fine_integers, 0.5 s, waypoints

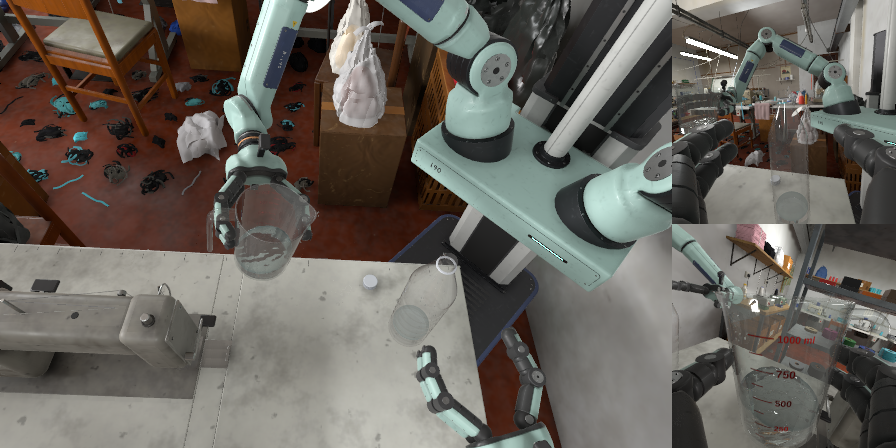R 658 -232 273, 51 85 -9, 85 -48 23, 109, tips 0 -70 177, 15 62 178, -15 61 178. L 559 138 267, -49 -87 5, -87 49 0, 116, tips 0 70 177, 15 -68 178, -15 -68 178. Camera 850 96 850, -42 -37 -83, -72 69 6
65835,-23214,27301,-16150,-11811,-16780,10880,0,-6984,17654,1517,6229,17804,-1517,6063,17794,55914,13811,26676,7937,-13658,8364,11590,0,7005,17669,1517,-6835,17837,-1517,-6835,17837

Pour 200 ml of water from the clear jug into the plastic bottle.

70988,-32303,23301,-17538,-9709,-16957,9389,0,-4244,17595,1517,4254,17718,-1517,4341,17728,55823,13870,26603,7968,-13590,8323,11609,0,7011,17665,1517,-6864,17834,-1517,-6866,17834
